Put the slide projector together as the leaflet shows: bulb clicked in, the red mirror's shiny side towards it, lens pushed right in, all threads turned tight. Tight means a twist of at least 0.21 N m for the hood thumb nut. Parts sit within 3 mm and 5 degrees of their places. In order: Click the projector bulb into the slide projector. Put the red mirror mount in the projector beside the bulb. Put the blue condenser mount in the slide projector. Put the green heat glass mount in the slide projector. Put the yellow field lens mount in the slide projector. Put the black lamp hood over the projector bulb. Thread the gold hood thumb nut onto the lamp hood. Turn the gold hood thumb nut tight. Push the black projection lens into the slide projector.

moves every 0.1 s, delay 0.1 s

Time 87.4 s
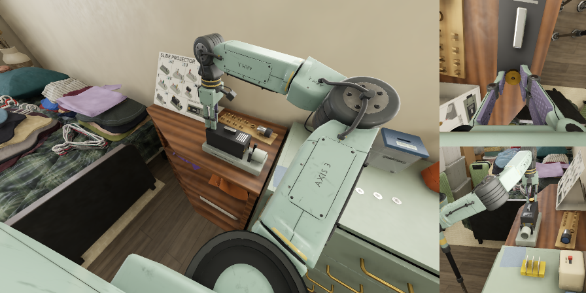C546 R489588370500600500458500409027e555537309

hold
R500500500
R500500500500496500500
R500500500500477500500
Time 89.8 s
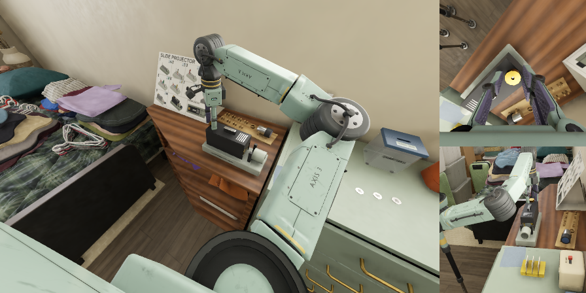C546 R489588370500600500457500590039e556549314

R500499500500443500500e500496499
R500500500500444500500
R500500500500443500500e500500500
R500501501500442500500e500498499
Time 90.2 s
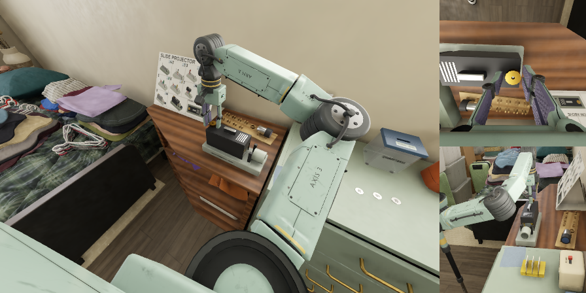C546 R489588370500600500408500540038e556550314

R500500500500443500500
R500500500500443500500
R500500500500446500500
R500500500500466500500
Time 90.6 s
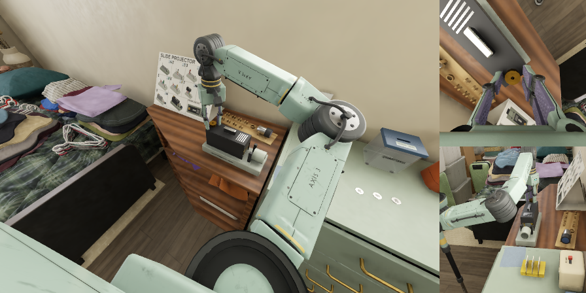C546 R489588370500600500408500460039e556551315

hold
hold
R500500500500500500462
hold
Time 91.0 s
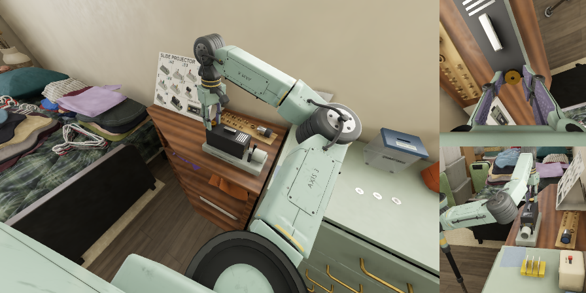C546 R489588370500600500419500442038e556554316

hold
hold
hold
hold
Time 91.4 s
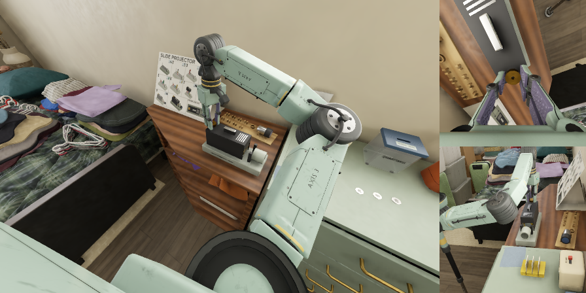C546 R489588370500600500419500442028e556554316

R499500500500504500500
R499500500500523500500
R500500500500544500500
R500500500500555500500
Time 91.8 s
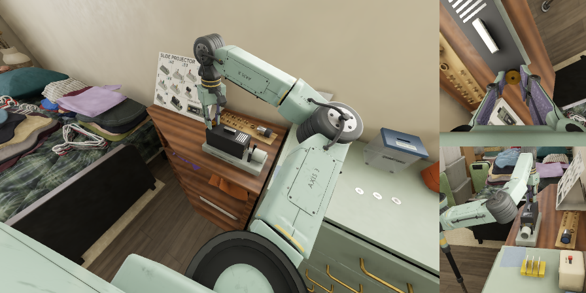C546 R489588370500600500408500461027e556553315

R500500500500556500500
R499500500500556500500
R499500500500557500500
R499500500500557500500e498480492
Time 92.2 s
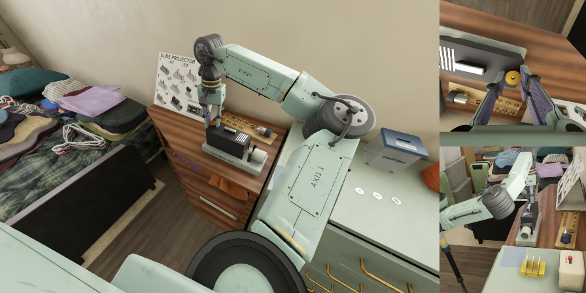C546 R489588370500600500408500539027e556547313

R500500500500557500500
R500500500500556500500e498490496
R500500500500558500500e499498499
R500500501500557500500e499498499
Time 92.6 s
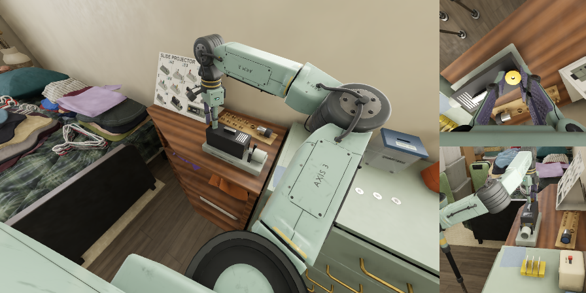C546 R489588370500600500465500594027e556541310

R500500501500558500500e499500501
R500500501500558500500e500501501
R500500501500557500500e500503502
R500500500500558500500
